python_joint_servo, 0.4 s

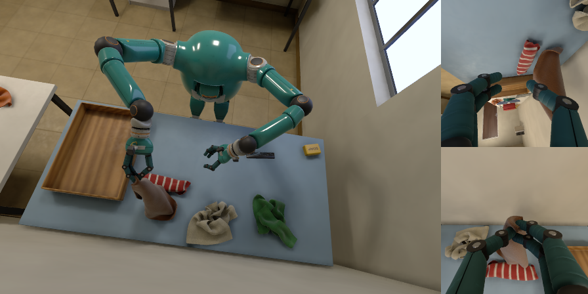R joints 149 62 -111 84 -98 52 -33, 722 -179 387, 81 0 -58, 4 -100 4, 0, tips 0 -6 143, 12 9 146, -12 2 143. L joints 122 68 -91 95 -50 48 37, 565 54 211, 14 -65 -75, 98 0 18, 40, tips 0 29 145, 12 -29 146, -12 -29 146. Torso joints 412. Base. Camera 864 63 1117, -38 5 -92, -12 99 10
right.servo_j([2.606, 1.080, -1.943, 1.466, -1.715, 0.910, -0.576])
right.gripper.move(0.000)
right.move_thumb(0.000, -0.006, 0.143)
right.move_index(0.012, 0.009, 0.146)
right.move_middle(-0.012, 0.002, 0.143)
left.servo_j([2.123, 1.186, -1.590, 1.663, -0.867, 0.834, 0.645])
left.gripper.move(0.040)
left.move_thumb(0.000, 0.029, 0.145)
left.move_index(0.012, -0.029, 0.146)
left.move_middle(-0.012, -0.029, 0.146)
torso.move(0.412)
base.move(0.000, 0.000, 0.000)

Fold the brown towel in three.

right.servo_j([2.692, 1.097, -1.908, 1.431, -1.739, 0.945, -0.585])
right.move_thumb(0.000, 0.004, 0.139)
right.move_index(0.012, -0.003, 0.142)
right.move_middle(-0.012, -0.002, 0.142)
left.servo_j([1.998, 1.289, -1.458, 1.692, -0.664, 0.848, 0.487])
left.gripper.move(0.044)
left.move_thumb(0.000, 0.031, 0.145)
left.move_index(0.012, -0.030, 0.147)
left.move_middle(-0.012, -0.030, 0.147)
